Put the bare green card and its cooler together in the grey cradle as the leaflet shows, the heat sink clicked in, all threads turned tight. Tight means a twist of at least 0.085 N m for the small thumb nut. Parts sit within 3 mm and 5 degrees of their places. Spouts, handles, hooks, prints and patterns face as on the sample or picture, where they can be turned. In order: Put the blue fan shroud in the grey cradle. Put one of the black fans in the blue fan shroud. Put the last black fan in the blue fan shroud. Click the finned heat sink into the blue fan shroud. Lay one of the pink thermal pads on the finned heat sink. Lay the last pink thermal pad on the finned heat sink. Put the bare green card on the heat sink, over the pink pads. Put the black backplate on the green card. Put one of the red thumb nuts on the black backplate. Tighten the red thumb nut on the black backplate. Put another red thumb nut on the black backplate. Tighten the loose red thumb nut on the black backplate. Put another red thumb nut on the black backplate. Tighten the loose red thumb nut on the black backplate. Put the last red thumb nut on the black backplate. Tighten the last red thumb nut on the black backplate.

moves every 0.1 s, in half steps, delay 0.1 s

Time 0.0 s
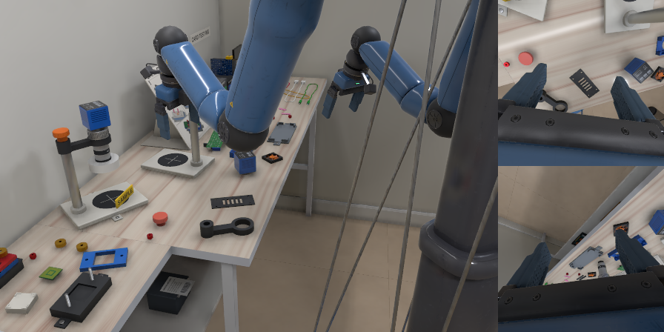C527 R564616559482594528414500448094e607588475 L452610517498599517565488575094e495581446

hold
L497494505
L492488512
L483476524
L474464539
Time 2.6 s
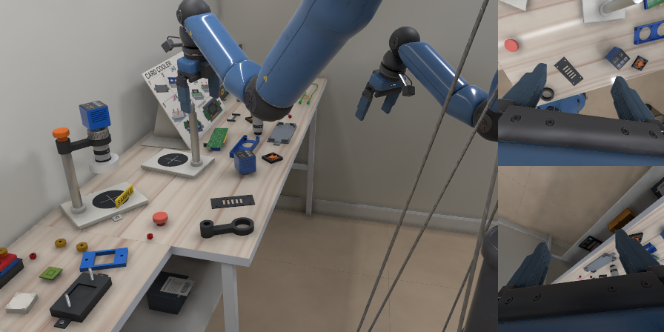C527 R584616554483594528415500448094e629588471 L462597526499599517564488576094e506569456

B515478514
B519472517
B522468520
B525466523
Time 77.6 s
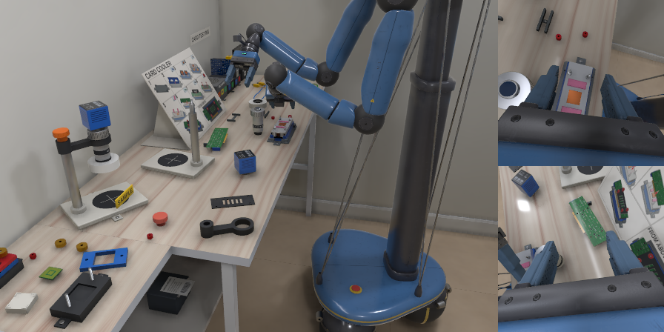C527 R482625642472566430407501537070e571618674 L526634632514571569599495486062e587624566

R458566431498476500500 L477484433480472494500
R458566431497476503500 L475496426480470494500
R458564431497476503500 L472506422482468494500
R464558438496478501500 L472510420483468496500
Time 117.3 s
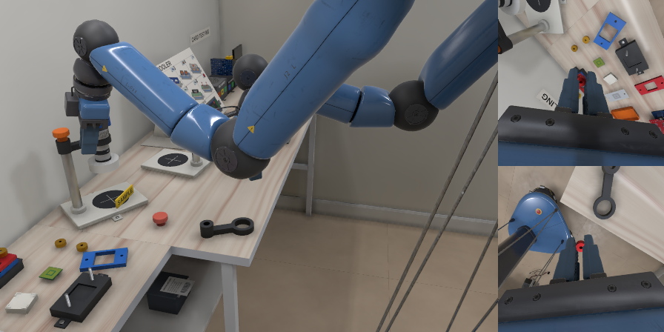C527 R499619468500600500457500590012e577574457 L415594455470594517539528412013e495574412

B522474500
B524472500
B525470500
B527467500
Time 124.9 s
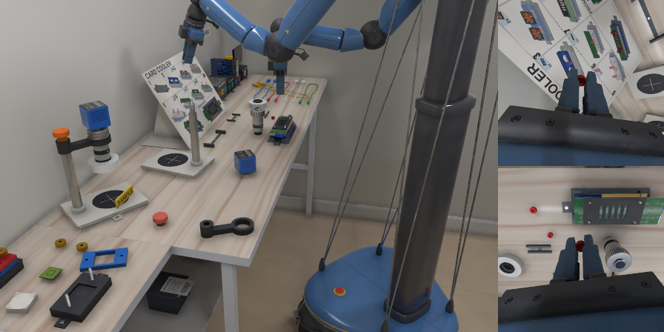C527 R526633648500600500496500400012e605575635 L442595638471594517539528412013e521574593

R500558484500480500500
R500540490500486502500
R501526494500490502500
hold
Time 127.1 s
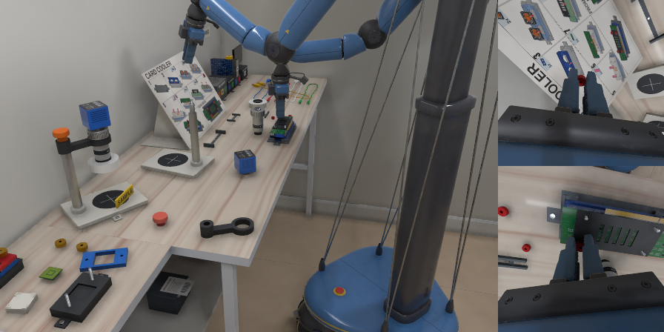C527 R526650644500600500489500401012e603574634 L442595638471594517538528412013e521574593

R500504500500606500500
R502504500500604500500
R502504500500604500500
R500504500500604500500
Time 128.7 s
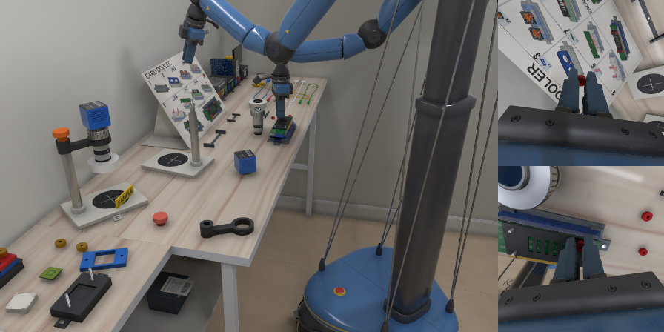C527 R526651644500600500490500600016e603574634 L442595638471594517538528412013e521574593

R500500500500494500500
R500498500500454500500
R502498500500412500500
R502500500500394500500
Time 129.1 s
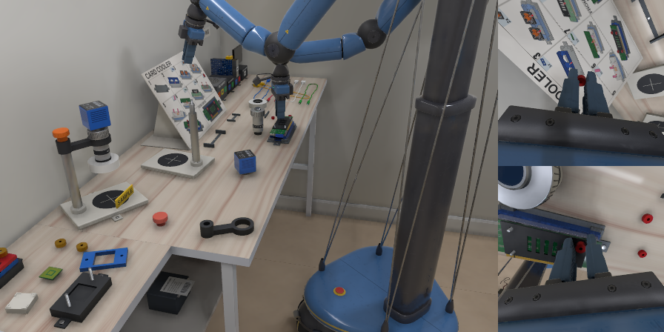C527 R525651644500600500467500594019e603574634 L442595638471594517539528412013e521574593

R502500500500392500500
R500500500500392500500
R500500500500392500500
R500498500500392500500
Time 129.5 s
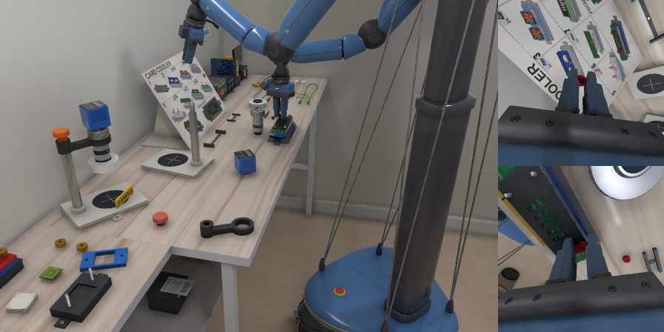C527 R526651644500600501408500539019e603574634 L442595638471594517539528412013e521574593

R500498500500390500500
R500500500500390498500
R500500500500392498500
R500498500498392500500
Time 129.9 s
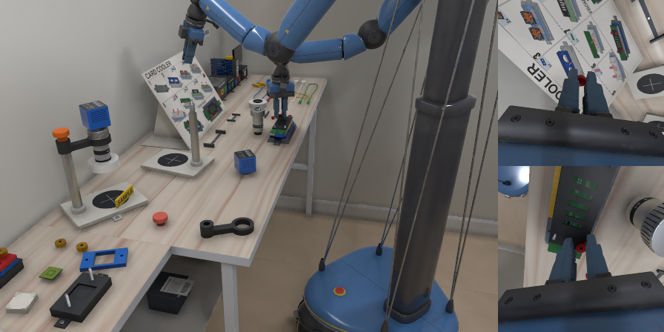C527 R526651644500600501414501449019e602574634 L442595638471594517539528412013e521574593

R502500500498392500500
R502500500500390500500
R500500500500390500500
R500500500500392500500
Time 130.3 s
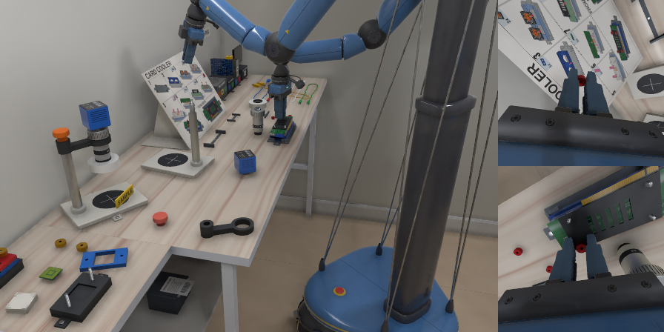C527 R526651644500600500480500402019e603574634 L442595638471594517539528412013e521574593

R500498500500392500500
R500498500500390500500
R500500500500392500500
R500500500500392500500
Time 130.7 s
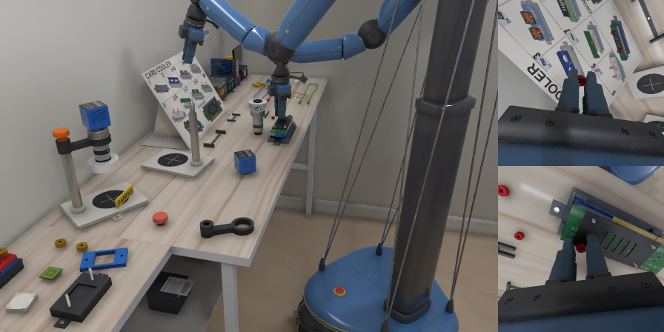C527 R526651644500600500559500420019e603574634 L442595638471594517539528412013e521574593

R502500500500392500500
R502500500500390500500
R500500500500390500500
R500498498500392500500
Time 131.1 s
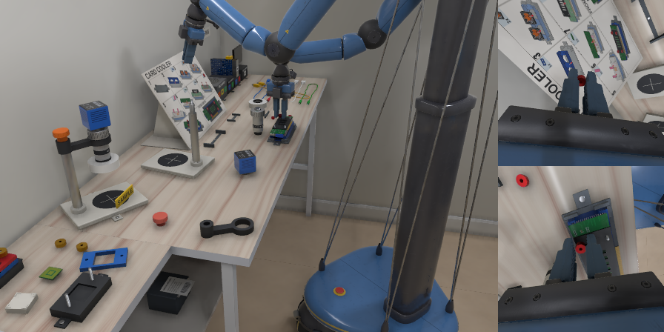C527 R526651644500600500598500480019e603574634 L442595638471594517539528412013e521574593

R500498498500392500500
R500500500500390500500
R500500500500392500500
R502498500500392500500
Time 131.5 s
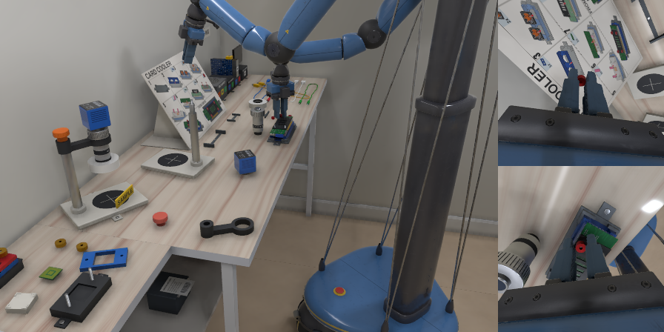C527 R526651644500600500574500567019e603574634 L442595638471594517539528412013e521574593

R502498500500398500500
R500500500500436500500
hold
hold
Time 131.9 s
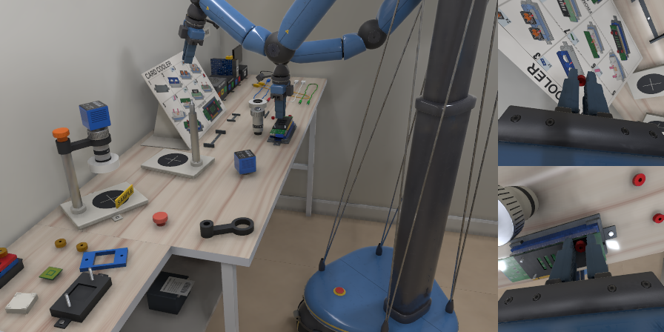C527 R526651644500600500534500594019e603574634 L442595638471594517539528412013e521574593

R500500500500500500481
hold
hold
hold
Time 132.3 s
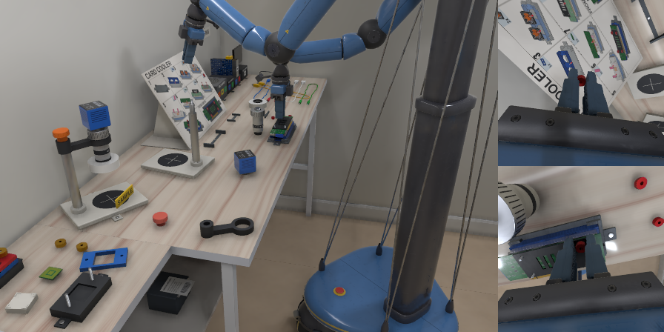C527 R526651644500600500534500594013e603574634 L442595638471594517539528412013e521574593

hold
hold
R502500500500546500500
R502500500500594500500
R502500500500608500500
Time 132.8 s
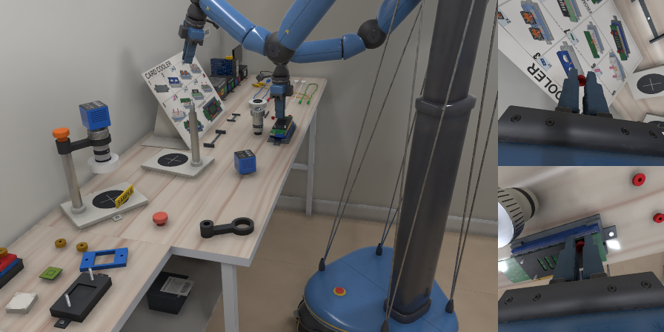C527 R526651644500600500556500583013e603574634 L442595638471594517539528412013e521574593

R500500500500608500500
R500500500500608500500
R500500500500608500500
R500500500500610500500
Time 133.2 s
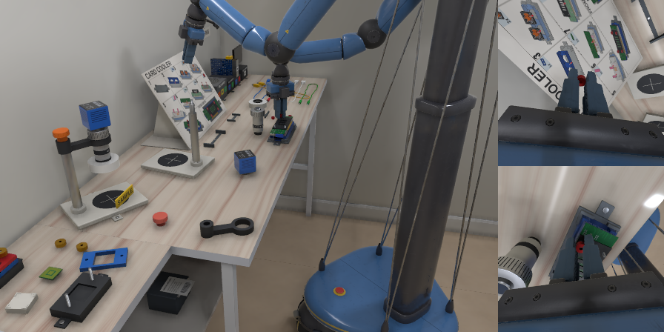C527 R526651644500600500599500515013e603574634 L442595638471594517538528412013e521574593

R500500500502610500500
R500500500502608500500
R500500500500608500500
R500500500500610500500
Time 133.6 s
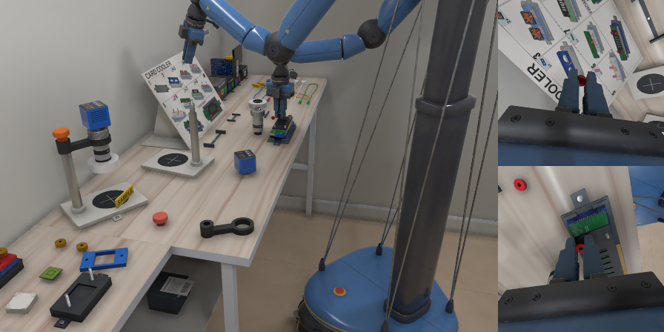C527 R526651644500600500570500429013e602574634 L442595638471594517538528412013e521574593

R500500500500610500500
R500500500500608500500
R500500500502608500500
R500500500502610500500
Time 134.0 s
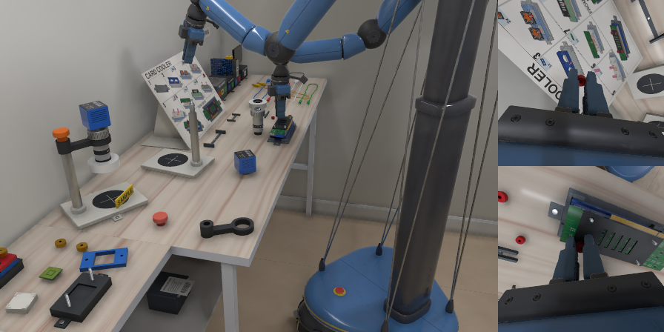C527 R526651644500600500505500400013e602574634 L442595638471594517539528412013e521574593

R500500500500608500500
R500500500500608502500
R500500500502610500500
R500500500500610500500
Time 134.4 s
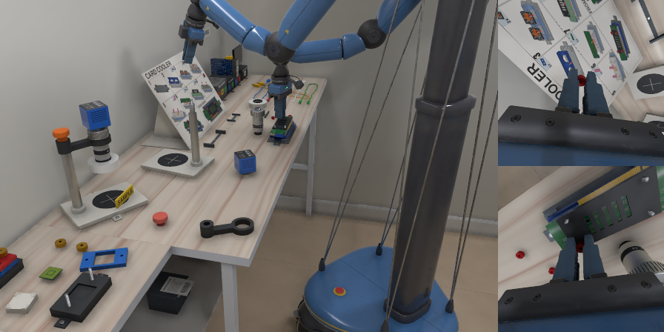C527 R526651644500600500429500429013e602574634 L442595638471594517539528412013e521574593

R500500500500608500500
R502500500500608500500
R502500500500610500500
R502500500502610500500
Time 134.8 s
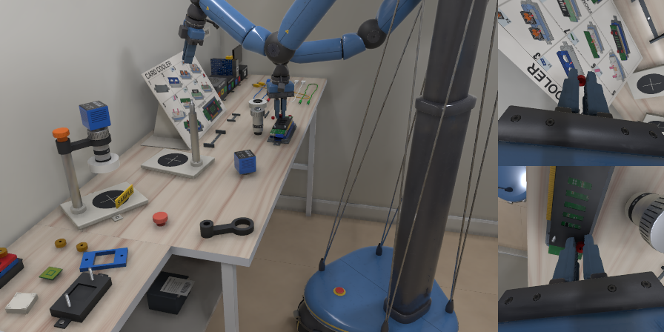C527 R526651644500600500400500505013e603574634 L442595638471594517539528412013e521574593

R500500500502608500500
R500500500500608500500
R500500500500608500500
R500500500500610500500
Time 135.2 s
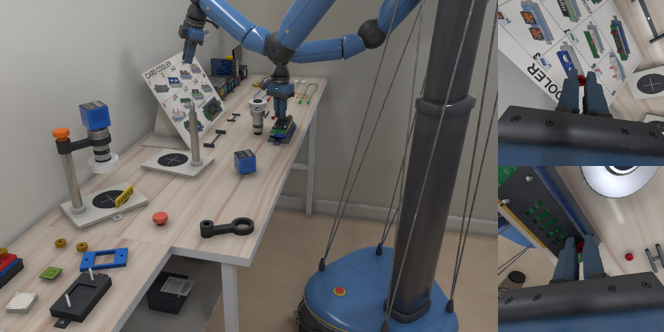C527 R526651644500600500437500578013e603574634 L442595638471594517539528412013e521574593

R500500500500602500510
R500500500500562500506
R500500500500520500500
hold
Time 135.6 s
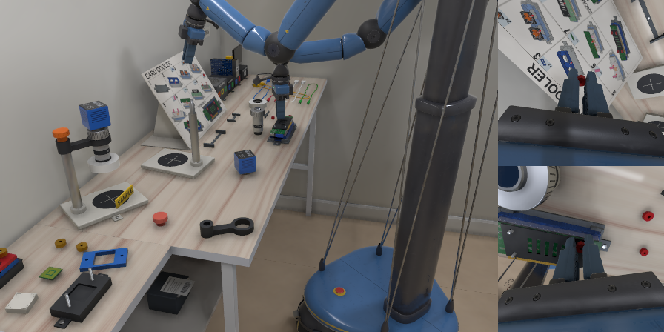C527 R526651644500600500491500600013e602574634 L442595638471594517539528412013e521574593

R500500500500500500500
hold
R502498500500492500500
R502498500500454500500
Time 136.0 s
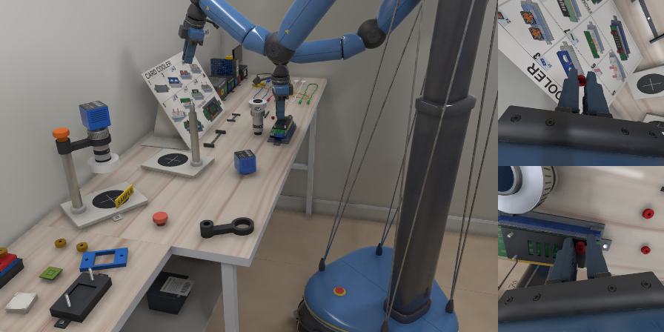C527 R526651644500600500490500600019e603574634 L442595638471594517539528412013e521574593

R500500500500412500500
R500500500500394500500
R500500500500392500500
R500500500500392500500
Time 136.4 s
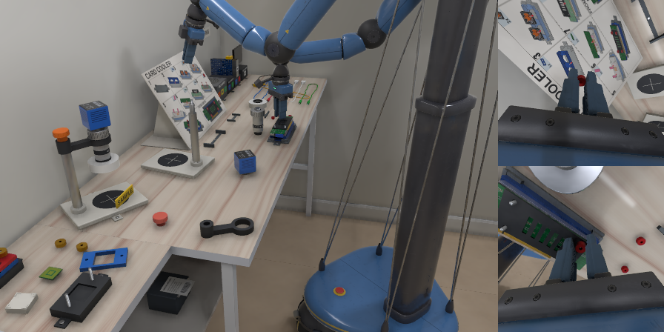C527 R526651644500600500425500566019e603574634 L442595638471594517539528412013e521574593

R500498500500390500500
R500498500500390500500
R502500500500392500500
R502500500500392500500
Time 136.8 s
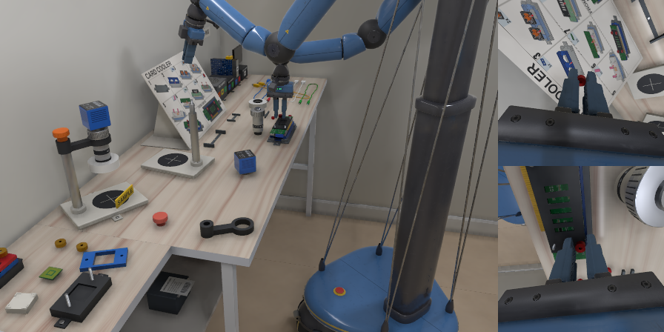C527 R526651644500600501400500498019e603574634 L442595638471594517539528412013e521574593

R500500500500392498500
R500498500500392498500
R500498500498392500500
R502500500498390500500
